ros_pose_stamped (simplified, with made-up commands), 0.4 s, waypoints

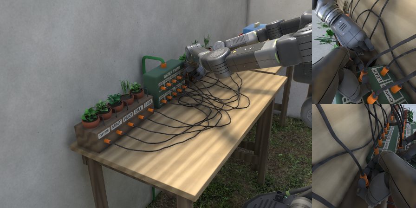R 650 -219 835, 63 -4 -78, -4 100 -9, 2, tips 20 34 107, 18 58 107, 6 45 63, -10 43 56, -22 41 51. L 648 -105 904, 61 5 -79, 4 100 9, 2, tips 19 -34 106, 19 -58 108, 6 -45 63, -10 -43 56, -22 -41 51. Base. Camera -141 1270 1524, 53 -73 -44, -83 -56 -6
right_pose: {position: {x: 0.6496, y: -0.2185, z: 0.8354}, orientation: {x: -0.034, y: 0.942, z: -0.034, w: 0.333}}
right_gripper: {position: 0.0024}
right_thumb: {thumb_x: 0.0201, thumb_y: 0.0342, thumb_z: 0.1066}
right_index: {index_x: 0.0184, index_y: 0.0581, index_z: 0.1074}
right_middle: {middle_x: 0.0063, middle_y: 0.0450, middle_z: 0.0628}
right_ring: {ring_x: -0.0103, ring_y: 0.0429, ring_z: 0.0561}
right_little: {little_x: -0.0218, little_y: 0.0414, little_z: 0.0512}
left_pose: {position: {x: 0.6482, y: -0.1051, z: 0.9037}, orientation: {x: 0.034, y: 0.945, z: 0.036, w: 0.322}}
left_gripper: {position: 0.0022}
left_thumb: {thumb_x: 0.0190, thumb_y: -0.0343, thumb_z: 0.1064}
left_index: {index_x: 0.0187, index_y: -0.0585, index_z: 0.1078}
left_middle: {middle_x: 0.0062, middle_y: -0.0446, middle_z: 0.0633}
left_ring: {ring_x: -0.0097, ring_y: -0.0431, ring_z: 0.0564}
left_little: {little_x: -0.0216, little_y: -0.0414, little_z: 0.0512}
base: {forward: 0.0000, left: 0.0000, turn_left: 0.000}

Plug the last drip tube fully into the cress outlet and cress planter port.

right_pose: {position: {x: 0.6593, y: -0.2199, z: 0.8374}, orientation: {x: -0.039, y: 0.932, z: -0.032, w: 0.358}}
right_gripper: {position: 0.0000}
right_thumb: {thumb_x: 0.0203, thumb_y: 0.0570, thumb_z: 0.0915}
right_index: {index_x: 0.0233, index_y: 0.0376, index_z: 0.0931}
right_middle: {middle_x: 0.0063, middle_y: 0.0450, middle_z: 0.0626}
right_ring: {ring_x: -0.0104, ring_y: 0.0430, ring_z: 0.0557}
right_little: {little_x: -0.0214, little_y: 0.0414, little_z: 0.0513}
left_pose: {position: {x: 0.6598, y: -0.1019, z: 0.9054}, orientation: {x: 0.043, y: 0.933, z: 0.032, w: 0.355}}
left_gripper: {position: 0.0000}
left_thumb: {thumb_x: 0.0202, thumb_y: -0.0571, thumb_z: 0.0918}
left_index: {index_x: 0.0232, index_y: -0.0369, index_z: 0.0923}
left_middle: {middle_x: 0.0062, middle_y: -0.0446, middle_z: 0.0634}
left_ring: {ring_x: -0.0100, ring_y: -0.0428, ring_z: 0.0556}
left_little: {little_x: -0.0219, little_y: -0.0412, little_z: 0.0516}
